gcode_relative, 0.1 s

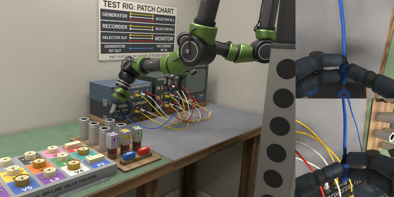R 370 81 178, 8 57 -82, -4 82 57, 4, tips 0 -11 126, 12 10 130, -12 11 130. L 502 236 51, 3 -18 -98, 18 97 -17, 4, tips 0 10 126, 12 -11 130, -12 -11 131. Base. Camera -388 1056 413, 66 -72 -21, -74 -68 3

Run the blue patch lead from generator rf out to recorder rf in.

T1 G91 G1 X0.0 Y0.0 Z0.0 A0.0 B0.0 C0.0 S0.0
T2 G91 G1 X0.0 Y0.0 Z0.0 A0.0 B0.0 C0.0 S0.0
